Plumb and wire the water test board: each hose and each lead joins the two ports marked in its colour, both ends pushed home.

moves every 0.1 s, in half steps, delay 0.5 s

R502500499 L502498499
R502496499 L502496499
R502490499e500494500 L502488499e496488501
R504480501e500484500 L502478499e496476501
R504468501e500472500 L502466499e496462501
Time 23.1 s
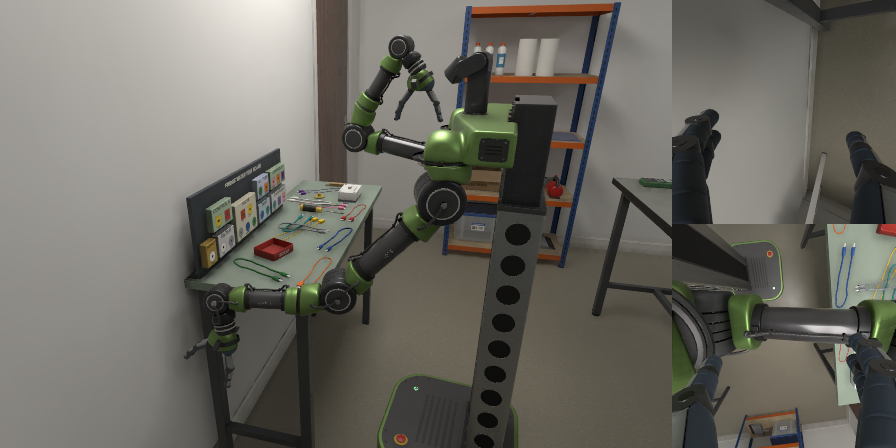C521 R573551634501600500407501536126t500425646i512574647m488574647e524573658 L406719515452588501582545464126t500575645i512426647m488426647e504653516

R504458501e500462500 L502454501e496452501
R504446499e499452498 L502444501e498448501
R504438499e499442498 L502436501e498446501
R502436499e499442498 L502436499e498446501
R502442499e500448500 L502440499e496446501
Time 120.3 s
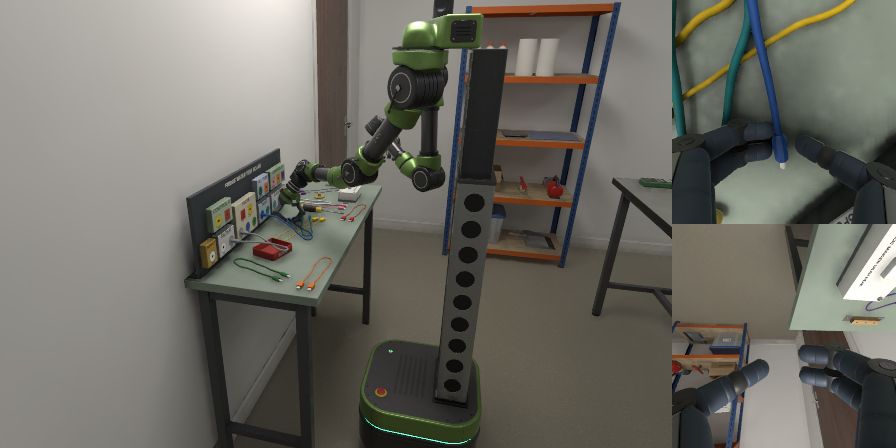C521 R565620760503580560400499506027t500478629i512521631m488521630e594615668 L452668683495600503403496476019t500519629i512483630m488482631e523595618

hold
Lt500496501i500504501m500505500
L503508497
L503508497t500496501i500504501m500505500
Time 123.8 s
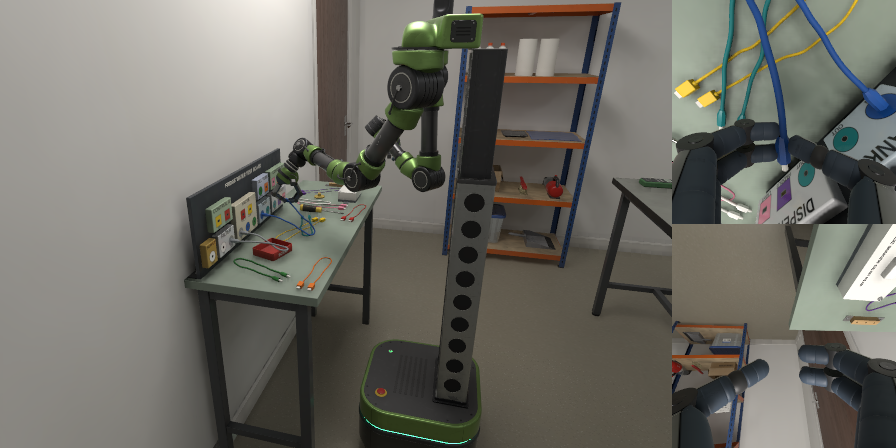C521 R565620760503580560400499506027t500478629i512521631m488521630e594615668 L451641674495600503406496466006t500511627i512488630m488489630e524600611

L463528363502438501500
L455558384501446502500
L447588428501460502500
L441604470500472500500t500494497i500506497m500506497
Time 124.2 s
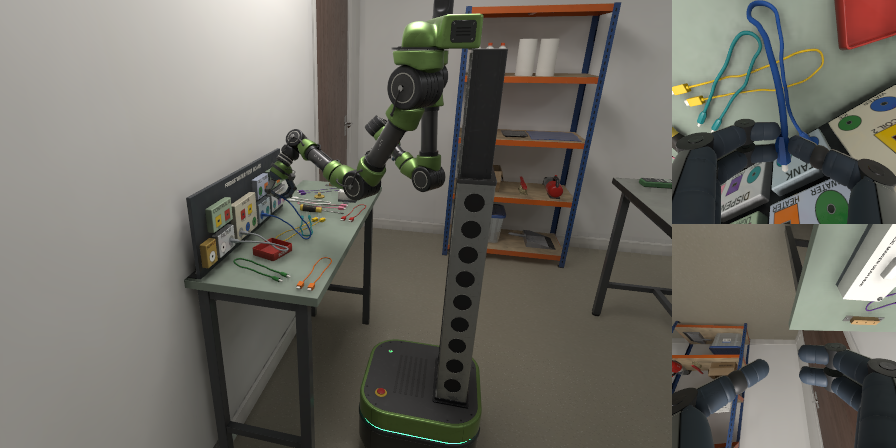C521 R565620760503580560400499506027t500478629i512521631m488521630e594615668 L447633654493600505420497440006t500511627i512488630m488489630e524603604

L442588501t500493496i500507497m500507497
L448562509t500491495i500508496m500508496
L467532510t500490494i500509496m500509496
L486512502501500502500
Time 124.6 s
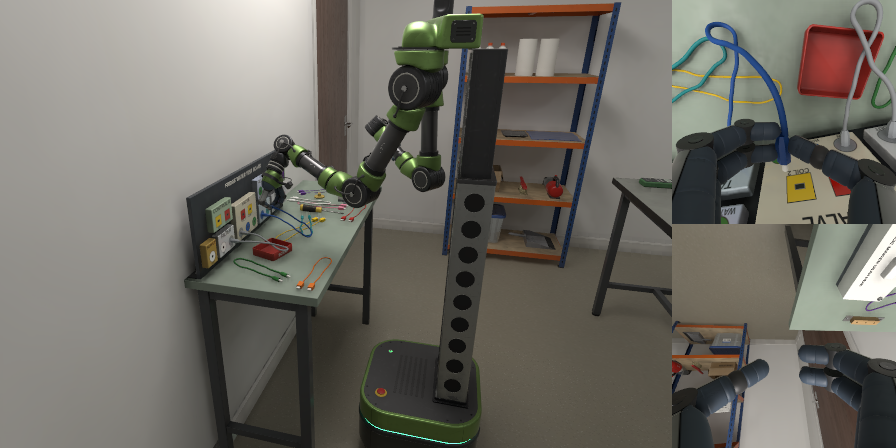C521 R565620760503580560400499506027t500478629i512521631m488521630e594615668 L441637630491600504448499415006t500511627i512488630m488489630e523606595

Lt500491495i500508496m500508496
L501498498t500493497i500506497m500507497
hold
hold
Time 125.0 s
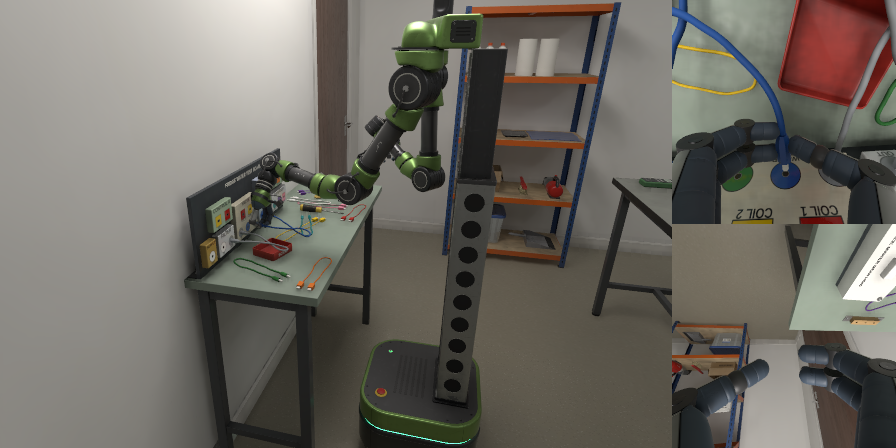C521 R564620760503580560400499506027t500478629i512521631m488521630e594615668 L431653627491600503459499409006t500512627i512488630m488489630e516602596

hold
L498498501501502504500
L495498504500502506500
L493498504
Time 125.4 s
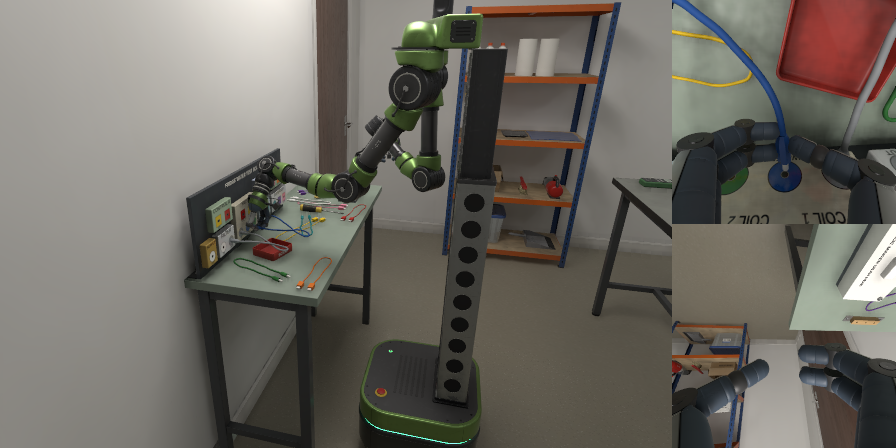C521 R565620760503580560400499506027t500478629i512521631m488521630e594615668 L429654628491600503459499409006t500512628i512488630m488489630e515601597

L490498503
L488498502501500502500
L488498502
L488498502
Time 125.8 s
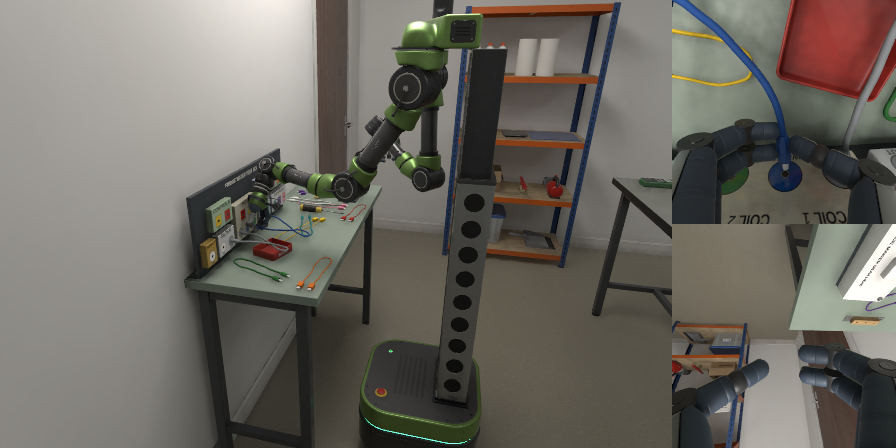C521 R565620760503580560400499506027t500478629i512521631m488521630e594615668 L428654628490599503459499409006t500512628i512488630m488489630e515601597

L486496502
Lt500491495i500508496m500508496
Lt500490494i500509496m500509495
Lt500489493i500510495m500510494
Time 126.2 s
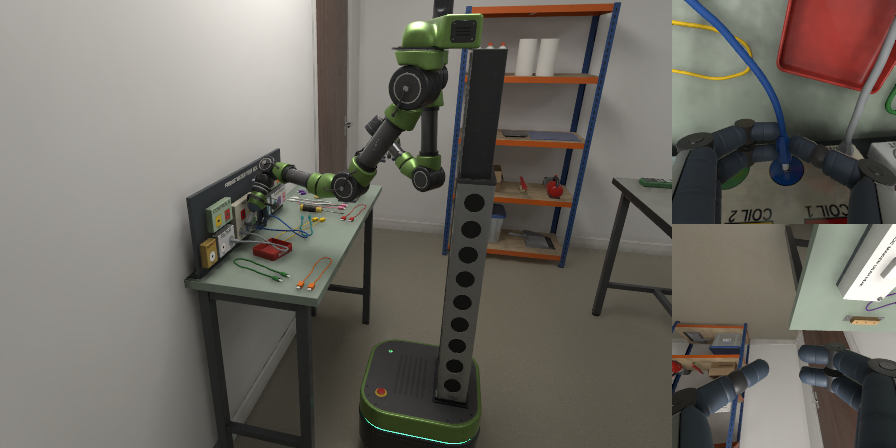C521 R565620760503580560400499506027t500478629i512521631m488521630e594615668 L427654629488599503458497409006t500512628i512488630m488489630e514601597

hold
Lm500510495
hold
hold
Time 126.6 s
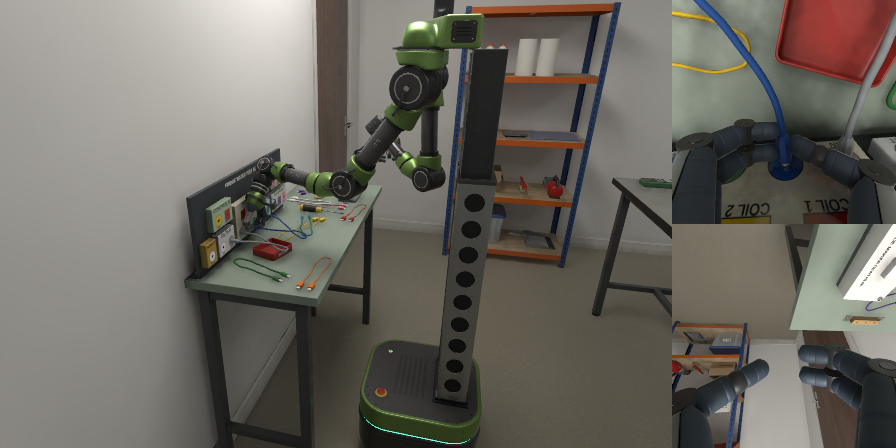C521 R565620760503580560400499506027t500478629i512521631m488521630e594615668 L425654629488599503458497409006t500512628i512488630m488489631e512599598

L487496504t500484488i500514492m500514491
L476494505t500480485i500517490m500518489
L471492507t500480485
L469490509m500518489
L473492508t500482486i500518490
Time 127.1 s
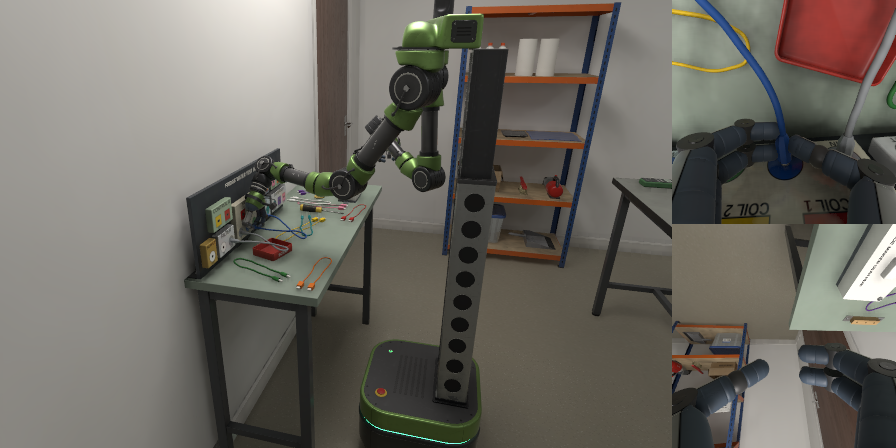C521 R565620760503580560400499506027t500478629i512521631m488521630e594615668 L425654629488599503458497409006t500511628i512488630m488489630e512599598

L480492508
L489494503
L500496500
L506496498
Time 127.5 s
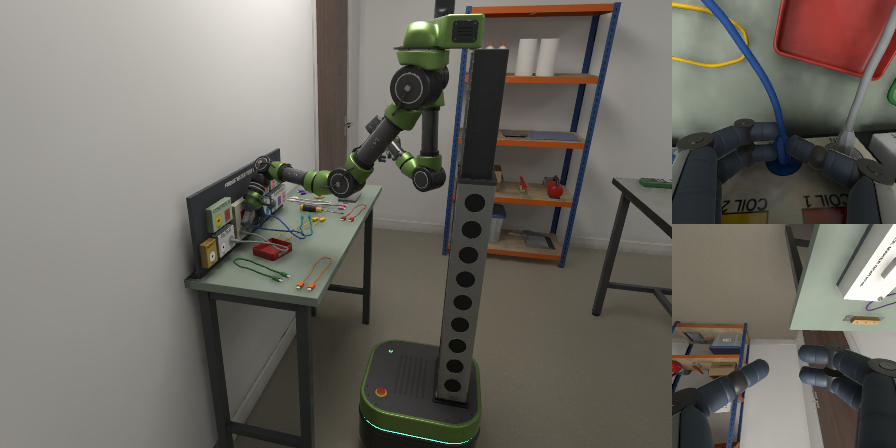C521 R565620760503580560400499506027t500478629i512521631m488521630e594615668 L423654629488599503458497409005t500510626i512488630m488488631e511598599

L508496500
L504496501
L499496502
hold
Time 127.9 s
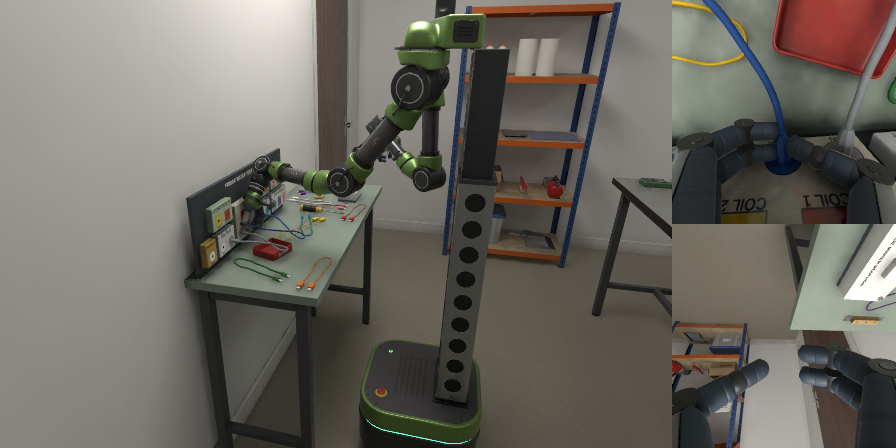C521 R565620760503580560400499506027t500478629i512521631m488521630e594616668 L423654629488599503458497409005t500510626i512488630m488488631e510597599

hold
hold
hold
R482504501510494499500 L498498501
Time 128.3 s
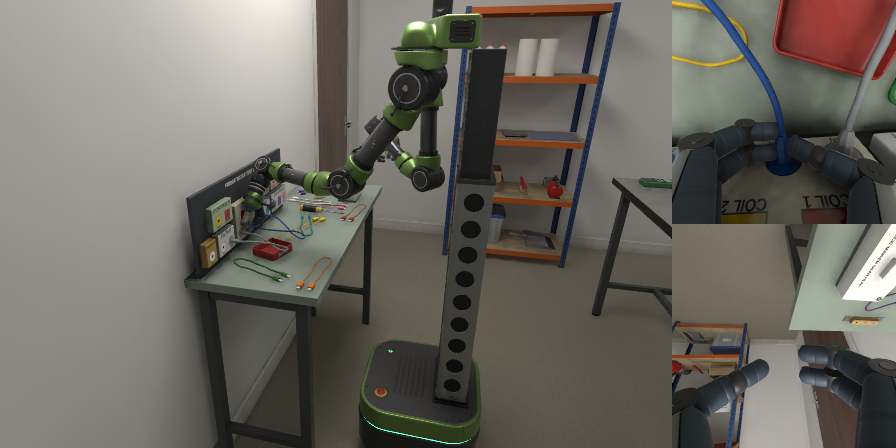C521 R564620760503580560400499506027t500478629i512521631m488521630e594615668 L423654629488599503458498409004t500510626i512488630m488489631e512599598

R457508504519490501500 Lt500488491i500512493m500512492
R423514515526490503500 L500500500t500501499i500500498m500500497
R392518522529492506500 Lt500511503i500492501m500492500
R367520511530494518500 L500498500t500512503i500490501m500490500
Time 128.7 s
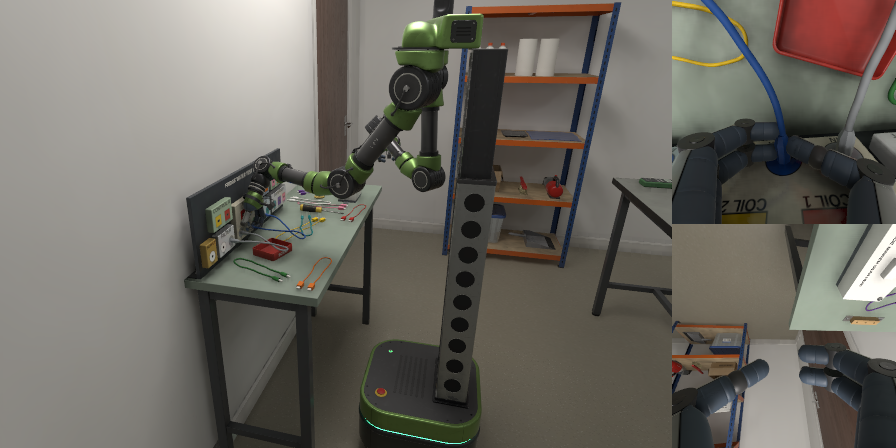C521 R565620760503580560400499506027t500478629i512521631m488521630e594615668 L423654629488599503458498409004t500510626i512488630m488489631e511598599

R361522488528494531500 L501492498t500512503i500491501m500491501
R374520463521498550500 L510472493t500504501i500496500m500496500
R394518446513502563500 L521454481500498500500m500499500
R417514439500510575500 L539444451500490500500i500501500
